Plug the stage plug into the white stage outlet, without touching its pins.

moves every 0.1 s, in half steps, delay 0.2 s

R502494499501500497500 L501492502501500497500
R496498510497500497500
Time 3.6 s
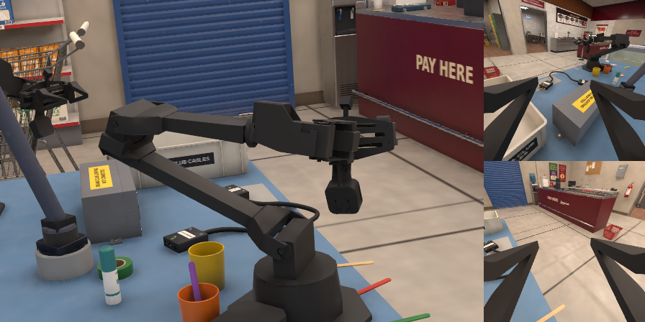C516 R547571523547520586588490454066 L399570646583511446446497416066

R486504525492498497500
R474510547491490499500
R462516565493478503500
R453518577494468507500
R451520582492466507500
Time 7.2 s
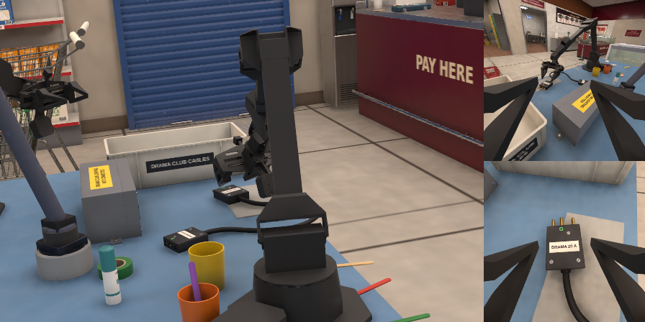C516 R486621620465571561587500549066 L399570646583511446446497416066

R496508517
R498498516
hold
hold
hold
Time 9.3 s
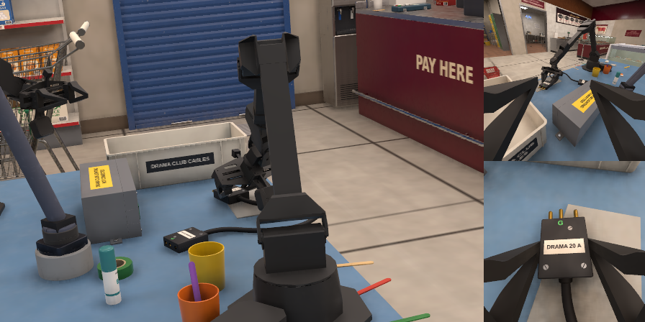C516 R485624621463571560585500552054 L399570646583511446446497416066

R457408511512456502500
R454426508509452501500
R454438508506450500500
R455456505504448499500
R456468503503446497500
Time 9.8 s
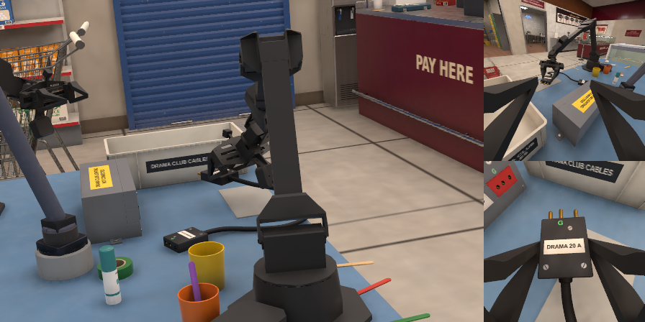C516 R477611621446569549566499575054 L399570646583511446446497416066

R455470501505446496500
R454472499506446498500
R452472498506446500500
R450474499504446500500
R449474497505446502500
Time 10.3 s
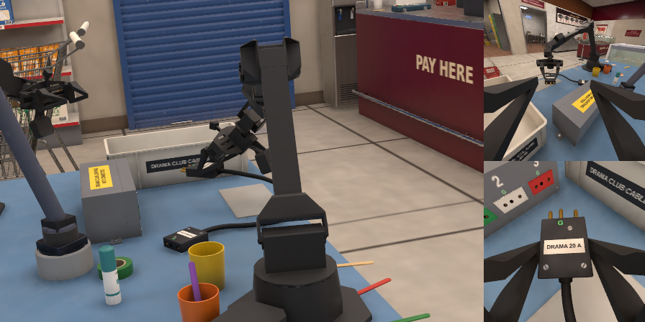C516 R469610620435570528539499592054 L399570646583511446446497416066

R448476495507446501500
R447478491509446501500
R442480489509448501500
R435486483509452501500
R428494477507458501500
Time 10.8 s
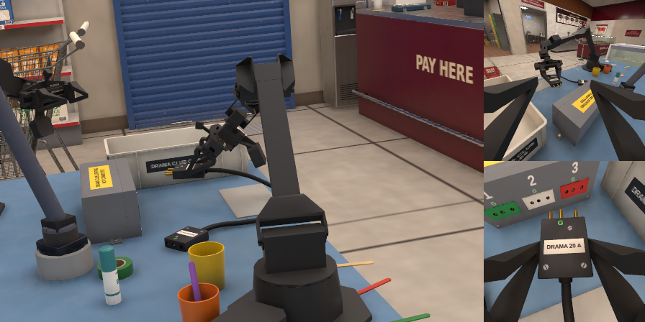C516 R459610618429570501500499600054 L399570646583511446446497416066

R436500476505470502500
R451502479503482503500
R472494490
R486488497
hold
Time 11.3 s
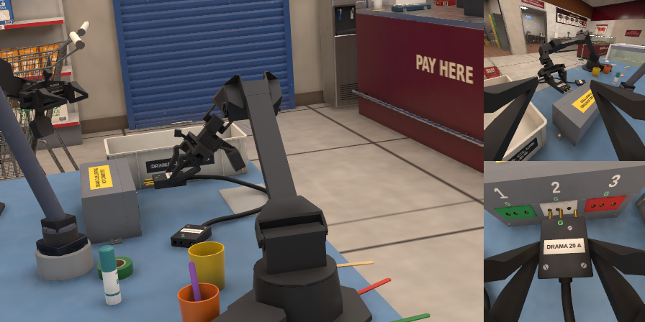C516 R448613613430570486480499598054 L399570646583511446446497416066

hold
hold
hold
R493488503
R489494500
R487502499
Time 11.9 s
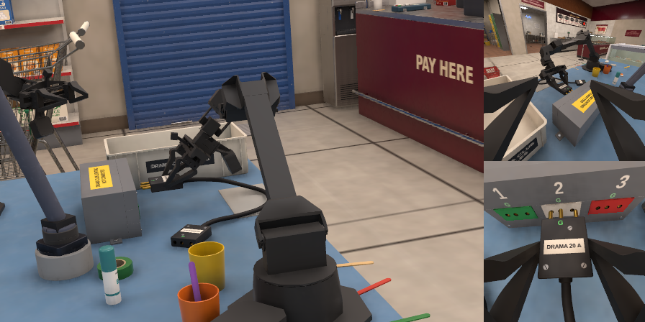C516 R447614613430570486480500598054 L399570646583511446446497416066

R483504496506498504500
R483502496
R484500498505498502500
R487496499
R489490500505500502500
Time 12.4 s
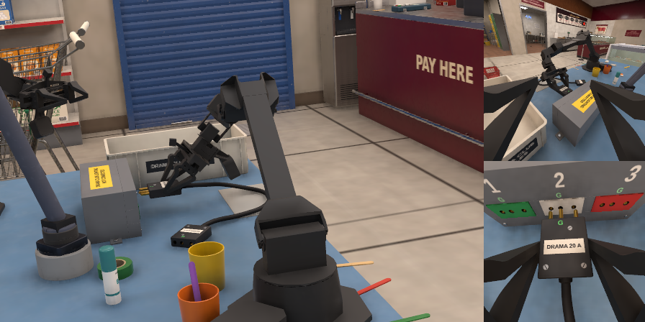C516 R446617612430570487480499598054 L399570646583511446446497416066

R488474503508498503500
R487456505512498504500
R480450504
R472448500512496504500
R461448494511494506500
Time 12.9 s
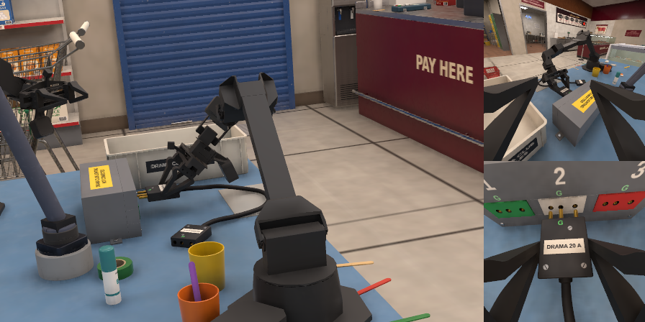C516 R445618612430570487480498598054 L399570646583511446446497416066

R452446487511492506500
R435446479509490507500
R417444466510486509500
R407444458510482509500
R395442448508480510500
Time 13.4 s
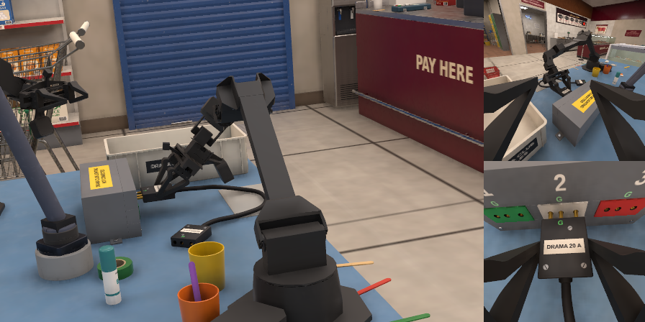C516 R442618611430571487480498598054 L399570646583511446446497416066

R386442442508476510500
R379440436
R379440436
R379440436509474511500
hold
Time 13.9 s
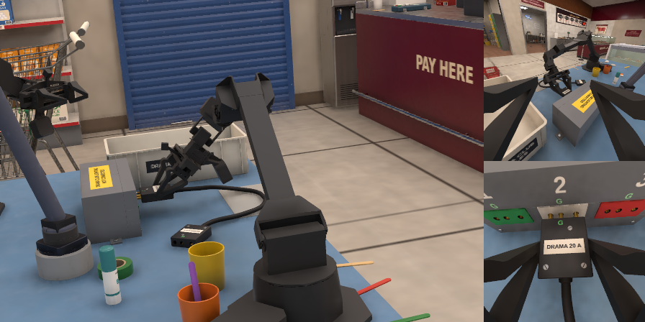C516 R441618611430570487480499598054 L399570646583511446446497416066

hold
R414448459510482509500
R444454479509488507500
R472458494509492507500
R494460507510498504512
R499460509
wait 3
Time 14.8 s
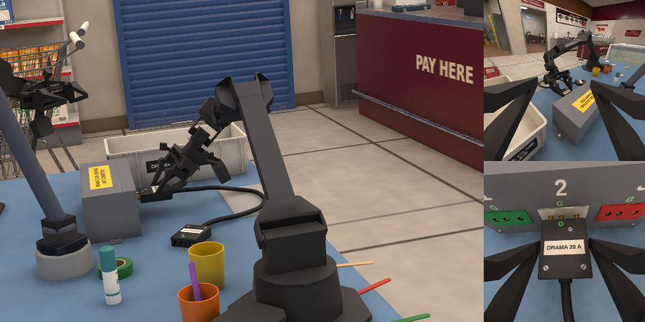C516 R441618611430570487479497598066 L399570646583511446446497416066

hold
hold
R502436510 L509494496507508495500
R504408511509500505500 L519496488515516494500
R509378511511500506500 L532502477523532493500
R515356509516502507500 L542508466530544494500
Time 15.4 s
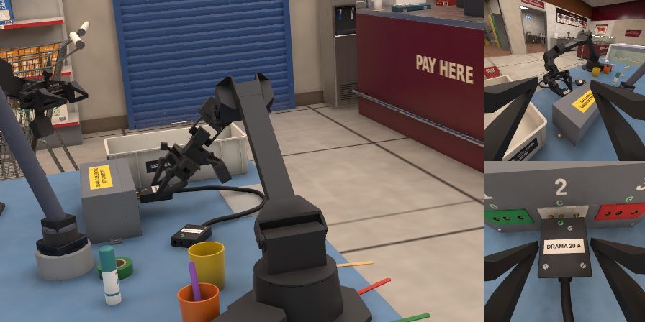C516 R442617611430570486479499598066 L399570645582511444443499418066

R528346500517504506500 L550514458536554494500
R544348487515506505500 L555516454540560492500
R565364468510510503500 L557518453542562492500
R584386451504514500500 L557520453544562491500
R595408440502518499500 L556520456544562491500
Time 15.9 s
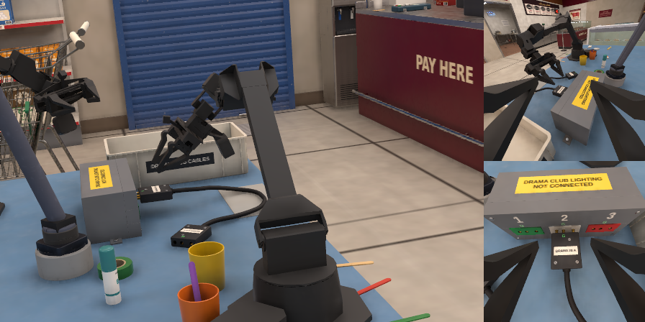C516 R446598610429569490481494598066 L408574638562523425421517441066

R600422434504520499500 L556520458543564489500
R601436429504522499500 L556520458543564489500
R603444428506522500500 L558520457543564489500
R604450426506522500500 L558520457543562489500
R606454425506522500500 L556520458543562489500
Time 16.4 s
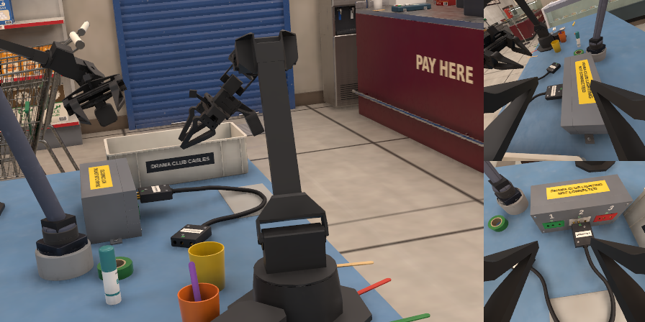C516 R465587598429570497493497600066 L418580629527545415406532487066

R603456424506522500500 L557520460543562489500
R599460425506522500500 L557520460543564489500
R589464432506518500500 L558520462543564489500
R573468440504516500500 L556522462543564489500
R546472458 L555522465543564489500
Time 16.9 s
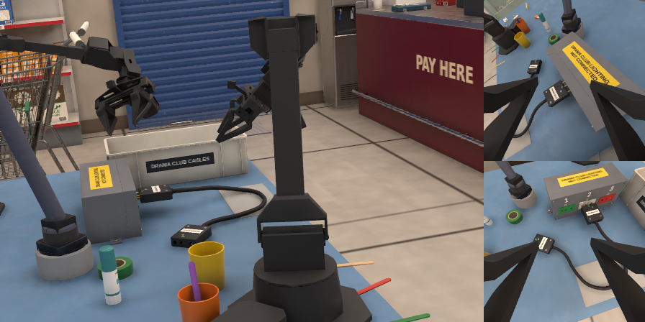C516 R486582583429570508508497600066 L429586620495568427414534537066

L555524465542564487500
L553528466542562487500
L552532468542560487500
L543542474540556488500
L534552482539552491500
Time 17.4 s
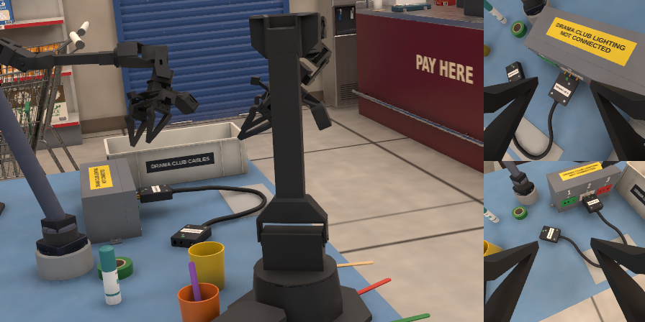C516 R494580577430570512514497599066 L440593613473586457442522579066

L518560491534544493500
L506558500526534496500
L503540503518522497500
hold
L501506504
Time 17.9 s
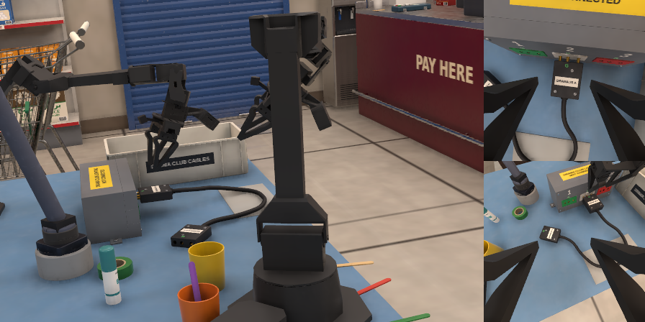C516 R494580577430570512514497599066 L444607609468594489474502597066

hold
hold
hold
L501508497
L501524497
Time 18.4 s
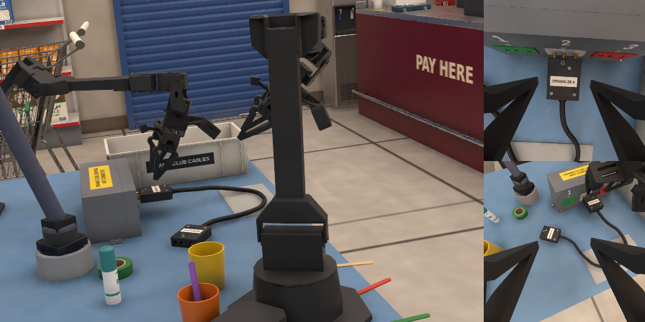C516 R494580577430570512514497599066 L444609610467594492475500597066

L500538496
L499544496499500498500
L498542494
L499536496
L499524496
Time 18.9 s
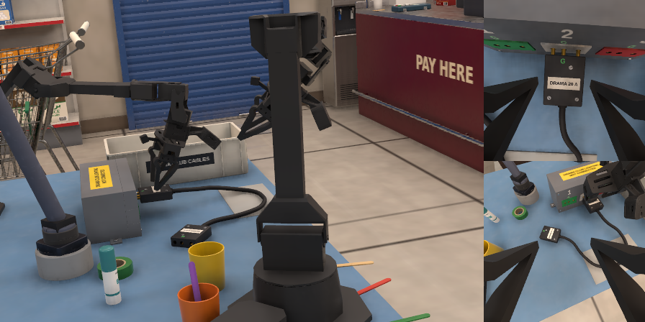C516 R494580577430570512514497599066 L444617610467594491475500597066

L500512496
hold
hold
hold
L501494497499500498460
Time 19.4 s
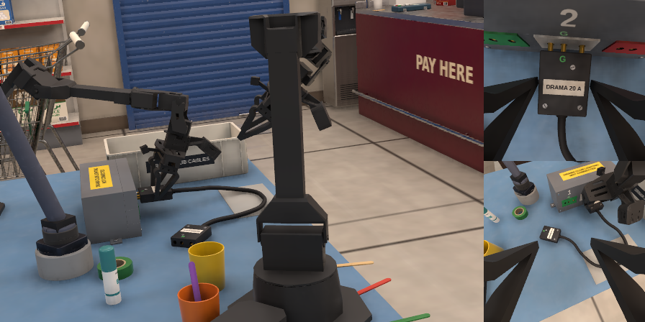C516 R494580577430570512514497599066 L443620609467594491475500597066

L501494497499500498460
L501494497499500498460
L501494497499500498460
L501494497499500498490
L501494497499500498490
L501494497499500498490
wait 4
L491476473496502500500
L480464450494506500500
L462464427493508505500
L444468408492510512500
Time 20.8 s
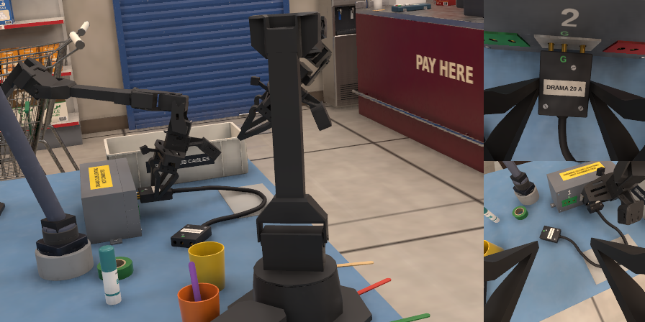C516 R494580577430570512514497599066 L443620609467594491475500597054

L440470405492514512500
L440472404492518512500
R499488503504500500500 L506480500500500494500
hold
L516482502
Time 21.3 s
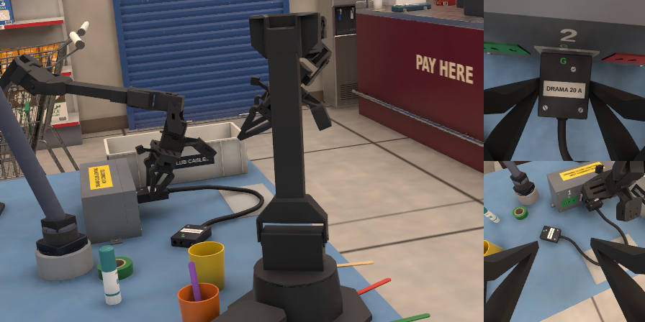C516 R494580577430570512514497599066 L440620609466594490473501596055

hold
hold
L515478505
L516476508
L517474510501498491500
L518474512
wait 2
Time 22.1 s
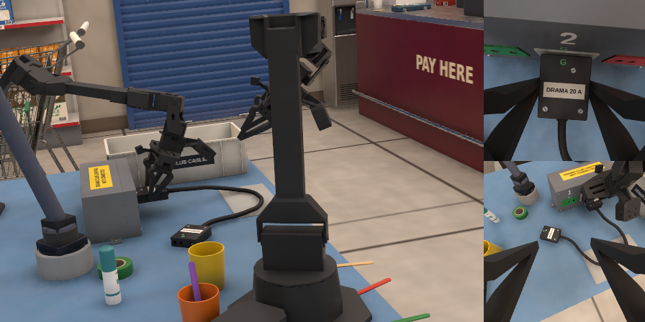C516 R494580577430570512514497599066 L440620609465593490473500596054

L512472504501498491500
L509472496500500494512
L509470494
hold
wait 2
L510468498
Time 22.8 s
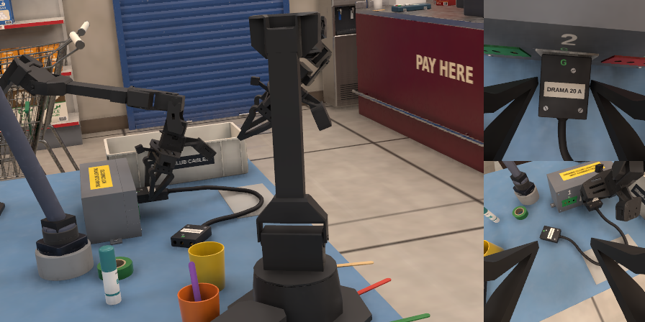C516 R494580577430570512514497599066 L440619609465593490473500596066

L513456499499500496500
L518432501
L520410503
L520392507
L515382509499500496500
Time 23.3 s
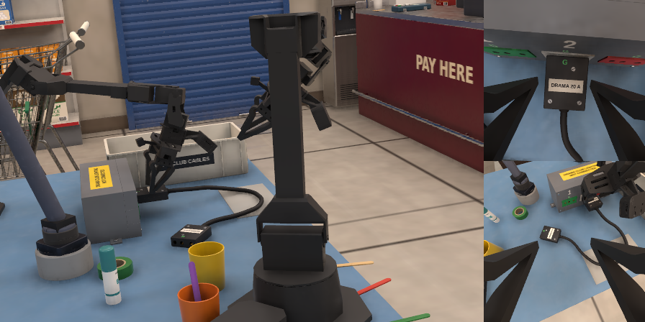C516 R494580577430570512514497599066 L442613608465593490474500596066

L506388510
L500404511
L497434510
hold
hold
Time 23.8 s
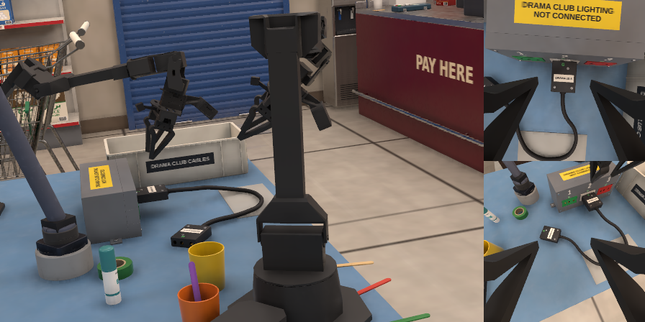C516 R494580577430570512514497599066 L443595610465593490474501597066

hold
L503484501
hold
hold
hold
hold
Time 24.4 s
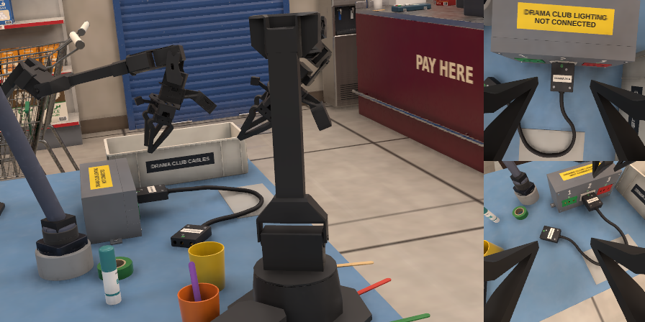C516 R494580577430570512514497599066 L443593610465593490474501597066

hold
hold
hold
hold
hold
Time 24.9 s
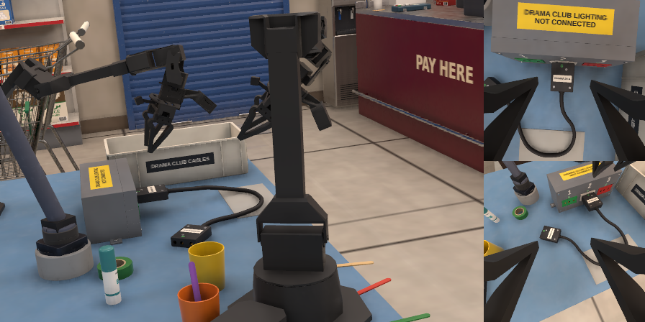C516 R494580577430570512514497599066 L443593610465593490474501597066

hold
hold
hold
hold
hold
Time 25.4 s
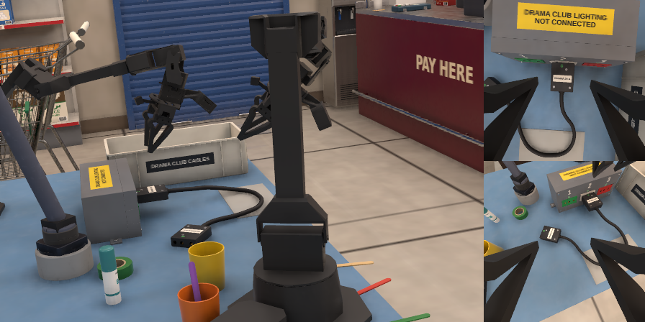C516 R494580577430570512514497599066 L443593610465593490474501597066

done
